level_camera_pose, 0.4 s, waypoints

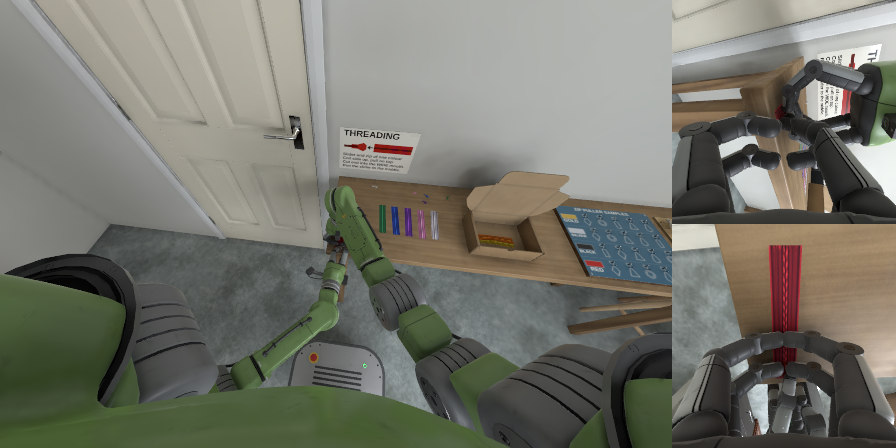R 15 752 418, 1 100 3, 98 0 -18, 0, tips 18 -6 132, 18 5 132, -18 9 130, -18 -9 130. L 13 744 375, 18 25 95, 21 -95 21, 0, tips 0 1 147, 18 -11 108, -18 -11 109, -18 12 109. Base. Camera 753, 0 84 55, 100 0 0
R504688354501600503598500482000t500500500i500500500m500500500r500500500 L503686344518525595521405521000t500500500i500500500m500500500r500500500 B500500500

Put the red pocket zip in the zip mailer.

R505688363501600503598500483000t500505496i500490494m500494497r500506497 L503687344518526595521405522000t500493497i500499501 B501499500
